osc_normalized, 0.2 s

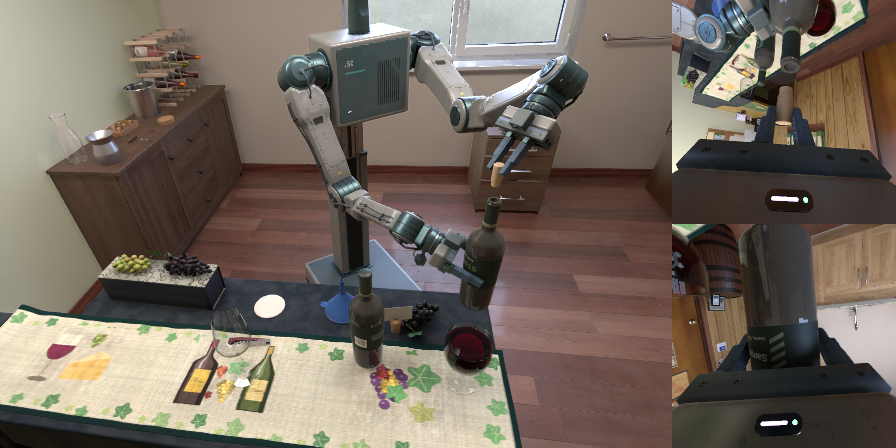R 798 -67 235, 80 52 -31, -54 84 0, 83. L 790 -68 514, 9 -70 -70, 99 13 0, 21. Camera 1319 -657 923, -75 31 -59, 42 90 -7

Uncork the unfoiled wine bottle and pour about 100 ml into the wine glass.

[0.000, 0.000, 0.000, 0.000, 0.000, 0.000, -0.32, 0.005, 0.004, -0.001, 0.000, 0.000, 0.000, 1.00]
